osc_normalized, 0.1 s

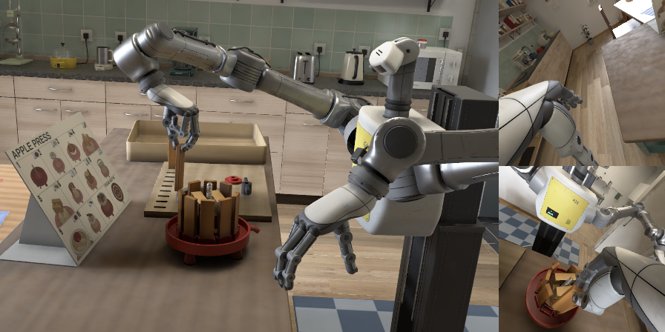R 593 79 265, -2 0 -100, -95 33 2, 6, tips 17 39 134, 26 60 136, 8 61 135, -11 47 60. L 343 576 211, 0 0 -100, -94 -34 0, 104, tips 9 10 133, 25 -112 135, 6 -113 135, -11 -113 131. Camera 507 1340 625, -6 -95 -31, -100 4 6

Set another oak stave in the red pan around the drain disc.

[-0.002, 0.001, -0.054, 0.000, 0.000, 0.000, 1.00, 0.000, 0.000, 0.000, 0.000, 0.000, 0.000, 0.000, 0.000, 0.000, 0.000, 0.000, 0.000, 0.000, -0.001, 0.000, 0.000, 0.000, 0.000, -1.00, 0.000, 0.000, 0.000, 0.000, 0.000, 0.000, 0.000, 0.000, 0.000, 0.000, 0.000, 0.000]
